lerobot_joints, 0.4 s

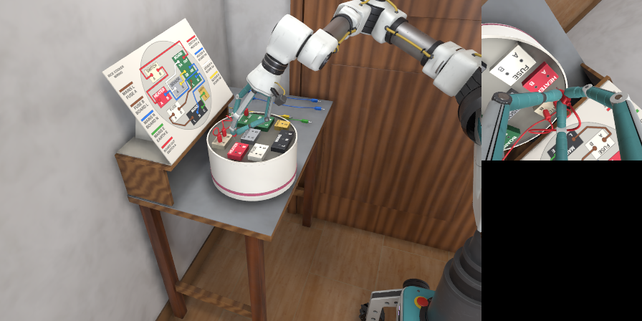R joints 122 38 -94 117 81 -78 66, 681 -43 981, 47 13 -87, 84 25 49, 6, tips 0 -6 197, 10 5 199, -9 5 199. Torso joints 196. Base. Camera 351 764 1553, 29 -73 -61, -94 -32 -7
{"j1.pos": 122.2, "j2.pos": 37.6, "j3.pos": -93.5, "j4.pos": 117.5, "j5.pos": 81.5, "j6.pos": -78.1, "j7.pos": 65.8, "grip.pos": 3, "thumb_x.pos": 0.0, "thumb_y.pos": -6.2, "thumb_z.pos": 197.4, "index_x.pos": 9.7, "index_y.pos": 5.2, "index_z.pos": 198.5, "middle_x.pos": -9.4, "middle_y.pos": 4.9, "middle_z.pos": 198.7, "t1.pos": 196.4, "forward.pos": 0.0, "left.pos": 0.0, "turn_left.pos": 0.0}

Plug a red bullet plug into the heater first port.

{"j1.pos": 120.2, "j2.pos": 38.2, "j3.pos": -95.5, "j4.pos": 119.1, "j5.pos": 78.2, "j6.pos": -76.0, "j7.pos": 67.5, "grip.pos": 3, "thumb_x.pos": 0.0, "thumb_y.pos": 0.6, "thumb_z.pos": 195.2, "index_x.pos": -12.3, "index_y.pos": -0.9, "index_z.pos": 189.5, "middle_x.pos": 13.6, "middle_y.pos": -1.3, "middle_z.pos": 188.8, "t1.pos": 197.5, "forward.pos": 0.1, "left.pos": -0.1, "turn_left.pos": 0.0}
